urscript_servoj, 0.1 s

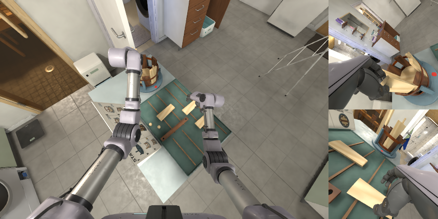R joints 20 1 77 26 -70 -45, 569 -205 67, 0 0 -100, 75 66 0, 59, tips 15 10 124, 24 84 125, 5 84 125, -11 40 66, -27 37 60. L joints 44 -12 71 -12 -69 -20, 722 186 303, 20 24 -95, -94 33 -11, 10, tips 15 -34 124, 21 -59 125, 5 -58 125, -12 -43 56, -28 -40 51. Torso joints 569. Base. Head 0 69. Camera 216 0 856, 36 0 -93, 0 -100 0
servoj([0.3556, 0.0155, 1.3426, 0.4581, -1.2210, -0.7811]) # right
rq_move(99) # right
set_thumb([0.015, 0.010, 0.124]) # right
set_index([0.024, 0.084, 0.125]) # right
set_middle([0.005, 0.084, 0.125]) # right
set_ring([-0.011, 0.040, 0.066]) # right
set_little([-0.027, 0.037, 0.060]) # right
servoj([0.7719, -0.2088, 1.2429, -0.2169, -1.2130, -0.3565]) # left
rq_move(229) # left
set_thumb([0.015, -0.034, 0.124]) # left
set_index([0.021, -0.059, 0.125]) # left
set_middle([0.005, -0.058, 0.125]) # left
set_ring([-0.012, -0.043, 0.056]) # left
set_little([-0.028, -0.040, 0.051]) # left
set_torso([0.569])
set_base([0.000, 0.000, 0.0000])
set_head([0.0015, 1.2000])

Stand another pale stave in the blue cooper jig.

servoj([0.3540, 0.0162, 1.3396, 0.4597, -1.2172, -0.7834]) # right
rq_move(94) # right
set_thumb([0.015, 0.009, 0.124]) # right
set_middle([0.005, 0.085, 0.125]) # right
set_ring([-0.011, 0.041, 0.066]) # right
servoj([0.7589, -0.2047, 1.1936, -0.2179, -1.1510, -0.3455]) # left
rq_move(255) # left
set_thumb([0.017, -0.049, 0.119]) # left
set_index([0.020, -0.051, 0.122]) # left
set_middle([0.005, -0.051, 0.122]) # left
set_base([0.000, 0.000, -0.0001])
